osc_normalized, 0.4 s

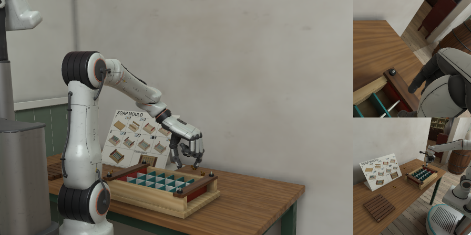R 557 -37 150, 3 -4 -100, 38 -92 5, 27, tips 21 29 177, 22 93 178, 9 61 105, -14 57 94, -30 55 85. Base. Camera -652 -774 558, 83 54 -16, 54 -84 -2

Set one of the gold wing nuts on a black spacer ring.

[0.339, 0.112, -0.099, -0.017, -0.002, 0.152, 0.90, 0.000, 0.085, 0.001, 0.001, -0.021, 0.001, 0.000, 0.000, 0.000, 0.000, 0.000, 0.000, 0.000, 0.000, 0.000, 0.000, 0.000, 0.000]
